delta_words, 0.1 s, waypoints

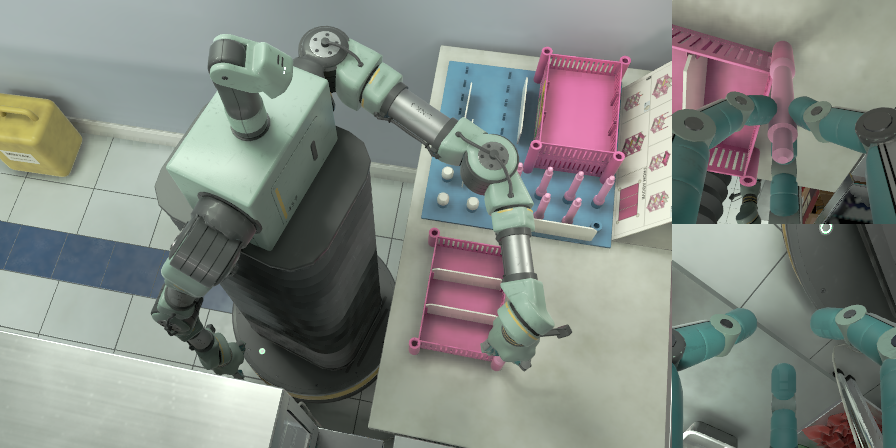R -452 1950 420, 1 100 8, 100 0 -1, 40, tips 0 -28 147, 24 14 147, -24 14 147. L 221 1415 321, 0 100 0, 56 0 -83, 11, tips 0 12 145, 12 -7 146, -13 -7 146. Base. Camera 2428, -8 92 39, 100 8 0

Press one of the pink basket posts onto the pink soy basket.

R up 1 away 1 tipaway 0 open 1t500500500m500500500 L left 1 tipaway 0 open 2t500479487i472517478m528516479 B501499500
